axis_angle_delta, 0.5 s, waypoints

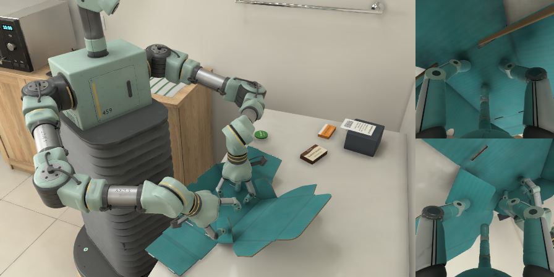R 614 19 87, 4 70 -71, -52 62 58, 57, tips 0 -37 147, 31 18 146, -31 18 146. L 525 152 17, 0 0 -100, 99 15 0, 56, tips 0 36 147, 31 -18 146, -31 -18 146. Base. Camera 1152 -484 848, -64 53 -56, 65 76 -3

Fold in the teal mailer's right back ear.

right position: 0.6 4.1 -2.5; rotation: -1.00 -0.04 0.08 0.6; gripper: 5.5; thumb: 0.0 0.3 -0.1; index: 0.0 0.0 0.0; middle: 0.0 0.0 0.0
left position: -0.1 0.0 -1.2; rotation: -0.93 -0.17 -0.34 0.3; gripper: 6.0; thumb: 0.0 0.0 0.0; index: 0.0 0.0 0.1; middle: -0.5 -0.3 0.2
base: 0.0 0.0 0.0
